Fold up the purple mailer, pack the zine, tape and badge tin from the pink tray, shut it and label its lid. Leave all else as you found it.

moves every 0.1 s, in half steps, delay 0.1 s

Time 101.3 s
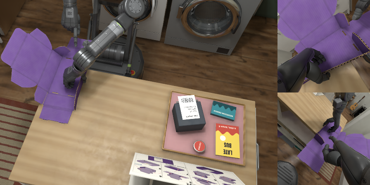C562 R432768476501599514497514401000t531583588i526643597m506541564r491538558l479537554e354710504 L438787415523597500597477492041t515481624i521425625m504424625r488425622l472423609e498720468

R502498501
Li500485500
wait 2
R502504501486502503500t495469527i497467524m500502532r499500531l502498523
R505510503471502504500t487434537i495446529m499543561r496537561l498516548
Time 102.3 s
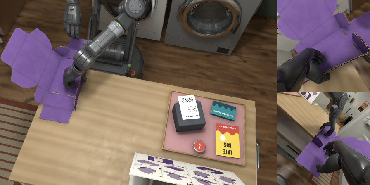C562 R433770476499600490495490401058t518515625i521593625m504583625r486582621l473576611e356715504 L438787415523597500597477492043t515482624i521425625m504424625r488425622l472423609e498720468

R505514506462502503500r500508500l501507498
R503516507462502503500
R500518507462502503500l499503499
R499520509461502500500
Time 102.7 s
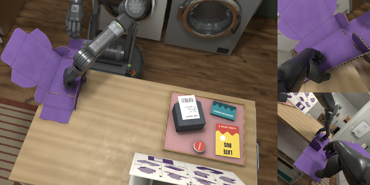C562 R434772477497593464494464407074t515502625i521592626m504591625r488591621l473592608e360724506 L438787415523597500597477492043t515482625i521424625m504424625r488425622l472423609e498721468

R495520511461500500500l500501500e506548533 Lt500499499
R490524515460498502500e497550547
R482530519462496503500e489546555 Lm501499501
R474534524463494501500e480536561
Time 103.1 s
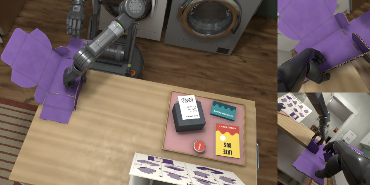C562 R433776478496580440494440420075t515502625i521592626m504592625r487592621l472593608e362733512 L438787415523597500597477492042t515482624i521424625m504424625r488425622l472423609e498720468

R461540529464488500500e465526573 Li500486501
R451546537467482499500e454516582 Lm500499501
R446550536472474498500e447502580
R447550534479468498500e450490573
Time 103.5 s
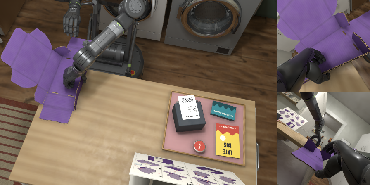C562 R426784484501563422500422437075t515502625i521592626m504592625r487592621l472593608e355739526 L438787415523597500597477492042t515482624i521425626m504424626r488425622l472423609e498720468

R451548529486464500500e453482562
R458544527491462499500e462480552 Lm500499500
R462544520494462498500e471482538
R467544516498462499500e480484522
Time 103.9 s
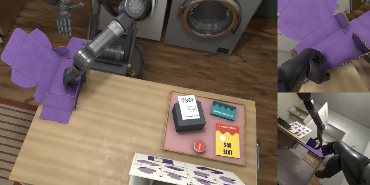C562 R417793490521553418513415449075t515502625i521592626m504592625r487592621l472593608e346736539 L438787415523597500597477493042t515482624i521425626m504425626r488425622l472423609e498721468

R478548511503462502500e491488503
R492548502507464505500e500492483 Li500485500
R524538475509472504500
R552524453508482503500 Lt500499501
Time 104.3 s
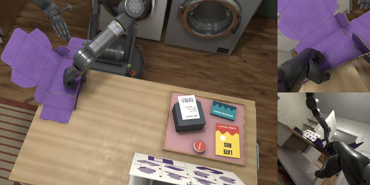C562 R413803493542554427527416453075t515502625i521592626m504592625r487592621l472593608e344734540 L438787415523597500597477493042t515482624i521425626m504424626r488425622l472423609e498720468

R544510460505492503500
R520502482 Li500484500
R504498498502500501500 Lm499500500
hold
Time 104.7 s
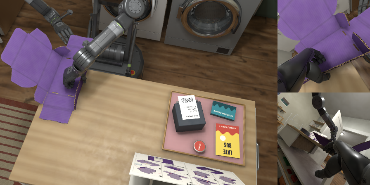C562 R420807487546557432532418453074t515502625i521591626m504591625r487592621l472593608e347735535 L438787415523597500597477492042t515482625i521425625m504424625r488425622l472423609e498720468

R501498498
Lt500499499
R500484500 Li500485501
R496456502500500500500 Lm500500501
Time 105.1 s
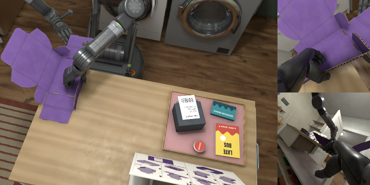C562 R420806487547557433532418453074t515502625i521591626m504591625r487592621l472593608e347735535 L438787415523597500597477492041t515481625i521425625m503425625r488425622l472423609e498720468

R498432499498502499500
R507422490498506499500 Lt500501500
R513422477498508499500 Lm501499501
R515424467497506498500e482468495 Li500484501
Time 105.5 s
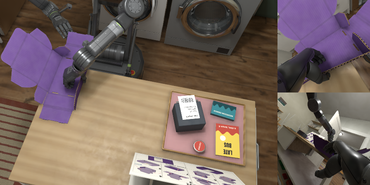C562 R420793487545556431530417452074t515502625i521591626m504591625r487592621l472593608e341729537 L438787415523597500597477492041t515481624i521425625m504425625r488425622l472423609e498720468

R509440462492506504500
R500464464483506515500
R491484467475506522500
R488494472473504525500r500502500
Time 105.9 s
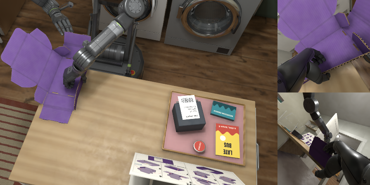C562 R421783480539553424533416458075t515502625i521591626m504591625r488590621l472593608e339724536 L438787415523597500597477492042t515482624i521425625m504425626r488425622l472423609e498720468

R488494472472506527500r500503500
R486496471471506528500
R486496471472506527500
R486496471472506527500
